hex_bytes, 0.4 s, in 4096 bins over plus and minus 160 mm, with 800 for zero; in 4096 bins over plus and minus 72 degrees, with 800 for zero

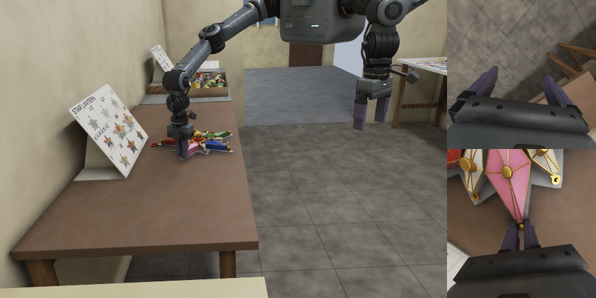R -182 516 1185, 0 100 -1, 94 0 -33, 15. L 401 301 873, 0 100 0, -81 0 -59, 94. Base. Camera 545, -1 39 92, 100 4 0

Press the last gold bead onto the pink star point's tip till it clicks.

7FE80A83E8058087FFA8C800800800800800800000800800800
